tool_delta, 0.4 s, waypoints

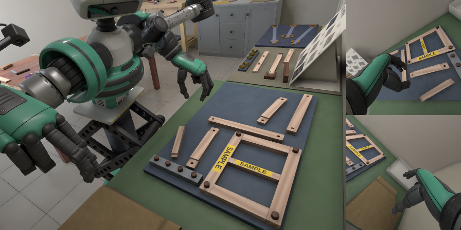R -203 220 228, 0 100 0, 93 0 -38, 96, tips 15 -12 123, 24 105 124, 6 106 125, -10 40 66, -21 39 60. L 25 330 577, 0 100 0, -95 0 30, 35, tips 15 -21 124, 24 -70 126, 6 -71 125, -10 -40 66, -21 -39 60. Base. Camera 519, -8 56 82, 99 13 0

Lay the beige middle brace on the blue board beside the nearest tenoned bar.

R500500500t500500500i500500500m499500500r500500501l500500500 L535563618499501490497t500497500i500500499m501501500r500500501l500500500 B500500500
